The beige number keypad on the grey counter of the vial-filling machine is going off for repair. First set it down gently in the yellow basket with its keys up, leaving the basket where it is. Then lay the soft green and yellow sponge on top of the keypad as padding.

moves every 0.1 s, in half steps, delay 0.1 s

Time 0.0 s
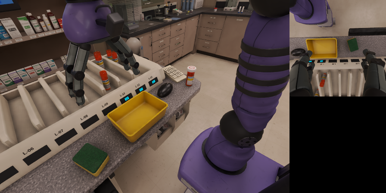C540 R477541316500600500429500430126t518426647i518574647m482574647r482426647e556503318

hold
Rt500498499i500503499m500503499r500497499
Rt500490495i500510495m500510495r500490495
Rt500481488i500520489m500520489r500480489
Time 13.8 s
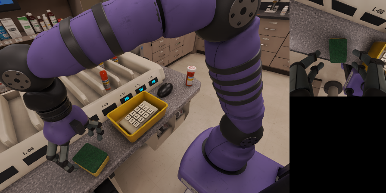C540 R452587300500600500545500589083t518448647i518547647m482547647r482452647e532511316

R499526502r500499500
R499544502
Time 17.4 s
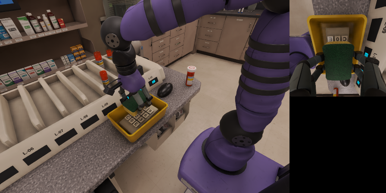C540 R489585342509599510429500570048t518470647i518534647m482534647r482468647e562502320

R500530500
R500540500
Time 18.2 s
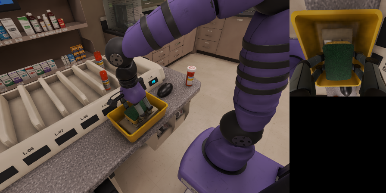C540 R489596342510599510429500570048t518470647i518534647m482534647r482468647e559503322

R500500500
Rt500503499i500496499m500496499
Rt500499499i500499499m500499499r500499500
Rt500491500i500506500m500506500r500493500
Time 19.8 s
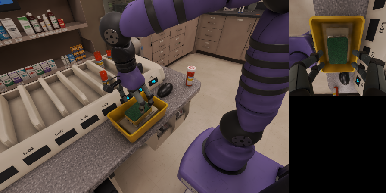C540 R489580342509599510429500570074t518455647i518545646m482545646r482455647e563502320

R500434500
R500458500
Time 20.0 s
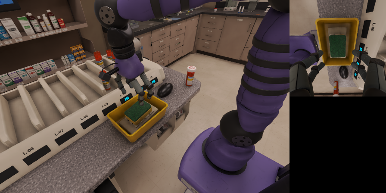C540 R489570342509599509429500570074t518455647i518545646m482545646r482455647e564502319

R500480500
hold
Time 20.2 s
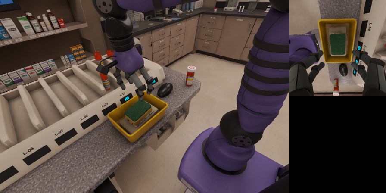C540 R489567342509599509429500570074t518455647i518545646m482545646r482455647e564502319

hold
hold
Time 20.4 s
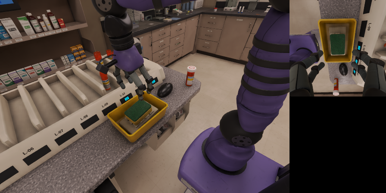C540 R489567342509599509429500570074t518455647i518545646m482545646r482455647e564502319

hold
hold
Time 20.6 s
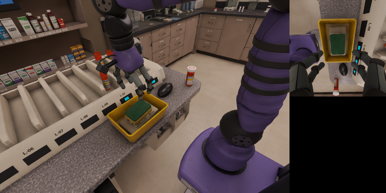C540 R489567342509599510429500570074t518455647i518545646m482545646r482455647e564502319

hold
hold
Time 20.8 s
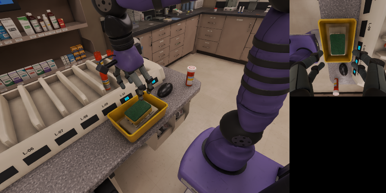C540 R489567342509599510429500570074t518455647i518545646m482545646r482455647e564502319

hold
hold
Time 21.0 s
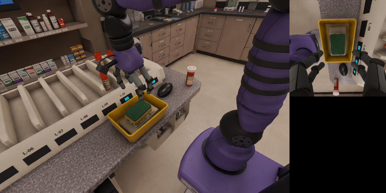C540 R489567342510599510429500570074t518455647i518545646m482545646r482455647e564502319

done
